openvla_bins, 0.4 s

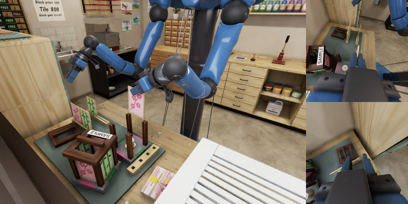R -446 -123 863, -55 83 8, -52 -42 74, 35. L -74 -46 663, -64 28 71, 61 -39 70, 6. Base. Camera 590, 0 -87 -49

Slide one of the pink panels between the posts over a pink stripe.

128 128 128 128 128 128 96 127 134 132 128 130 129 1 128 128 128
